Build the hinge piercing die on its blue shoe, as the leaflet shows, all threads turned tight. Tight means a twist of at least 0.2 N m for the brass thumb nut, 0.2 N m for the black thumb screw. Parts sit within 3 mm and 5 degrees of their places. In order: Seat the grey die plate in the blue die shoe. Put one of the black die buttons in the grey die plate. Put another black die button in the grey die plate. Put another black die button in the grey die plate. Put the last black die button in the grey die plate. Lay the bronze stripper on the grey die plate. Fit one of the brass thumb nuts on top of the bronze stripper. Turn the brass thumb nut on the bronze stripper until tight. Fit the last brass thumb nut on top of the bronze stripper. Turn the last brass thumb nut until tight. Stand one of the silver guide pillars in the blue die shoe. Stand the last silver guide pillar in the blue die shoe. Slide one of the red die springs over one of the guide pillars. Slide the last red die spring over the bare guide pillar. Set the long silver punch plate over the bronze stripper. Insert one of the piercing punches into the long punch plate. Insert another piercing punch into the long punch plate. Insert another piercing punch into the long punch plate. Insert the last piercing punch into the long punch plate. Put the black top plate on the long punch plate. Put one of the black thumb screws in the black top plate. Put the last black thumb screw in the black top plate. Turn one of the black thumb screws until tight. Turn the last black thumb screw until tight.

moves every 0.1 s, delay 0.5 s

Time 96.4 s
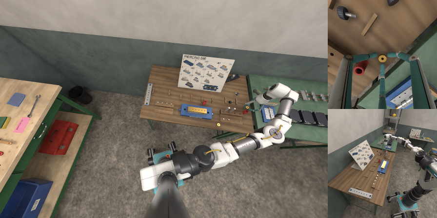C568 R685727347500600500600500501037t500475699i521512700m479513699e634648271

Rt500505500i495498500m504498500
Rt500505500i495498500m504497500
Rt500499500i500499500m500499500
Rt500504498i494496497m505497498
Rt500509497i489493495m510494496
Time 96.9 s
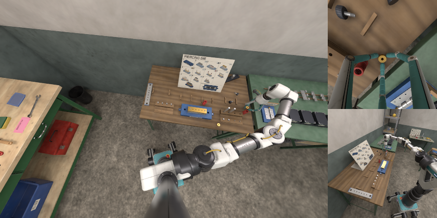C568 R685727347500600500600500501028t500480699i517510700m482511699e634648271

hold
hold
Rt500507498i492495497m508495497
Rt500505499i493495498m507496498
hold
hold
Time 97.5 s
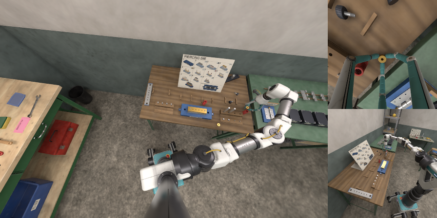C568 R685727347500600500600500501022t500483699i514509699m485509699e634648271

Rt500506498
hold
R498498499
R497498499
hold
hold
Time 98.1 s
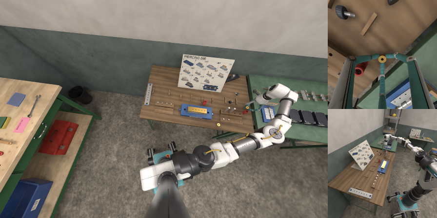C568 R685727347500600500600500501022t500483699i515509699m485509699e634648271

hold
R499488498
R497477498
R490461499
R480452499500499500500
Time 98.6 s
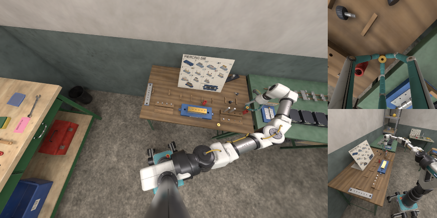C568 R685727347500600500600500501022t500483699i515509700m485509699e634648271

R464454500500494500500e504497489
R451462501500490500500
R440475502500487500500
R435485502500486500500
R432491502500486500500
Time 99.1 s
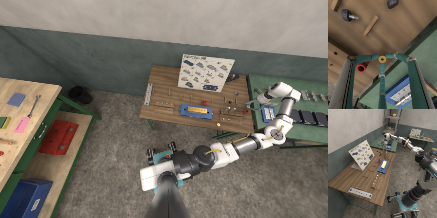C568 R683719347500600500600500501022t500483699i515509700m485509699e635646269

R432494501500487501500i491495497m508496497
R432495501500487501500t500507498i490494497m509495497
R432495501499487501500t500508498i489494496m510494496
R432495500499487501500e499503507
R431494499499487501500t500505499i493496498m507496498e499506508
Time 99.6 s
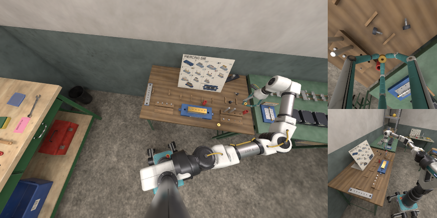C568 R662707348501600500599499516022t500483699i515509700m485509699e637644261

R432494496500487501500
R433494492500487501500
R434494486500487501500
R434494482500487501500t500506498i492495497
R436494478500488501500
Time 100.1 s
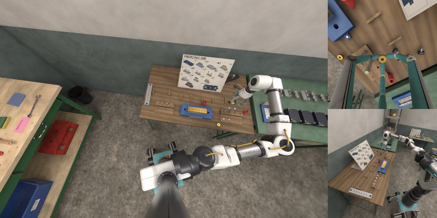C568 R634706350501600500594499534022t500483699i514509699m485509699e637644261

R437495475499488501500
R439498473499488501500
R443502474499488501500
R458510480500491501500
R474517487i491494497m509495497
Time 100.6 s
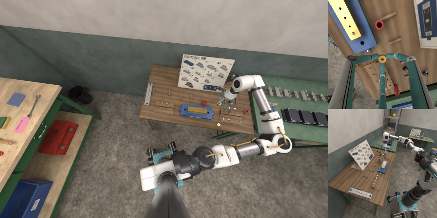C568 R604704345501600501585499553022t500483699i515509700m485510699e637645263

R489515494t500505499i492495498m507496498
R496508497
hold
hold
hold
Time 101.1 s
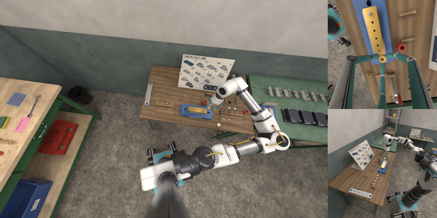C568 R584705337501600501577499564022t500483699i515509700m485510699e636645266

hold
hold
R500499499
hold
hold
R500500500
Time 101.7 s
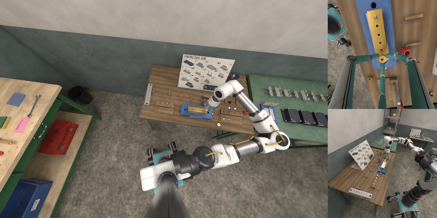C568 R583709336500600500576500565022t500483699i515509700m485509699e636645266

R500501500
hold
R500501499
R499501499
R499502498
R499503498
R499503499
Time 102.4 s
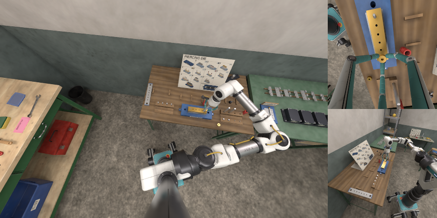C568 R583709337500600500576500565022t500483699i515509700m485509699e636645266

R499503499
R499503499
hold
hold
hold
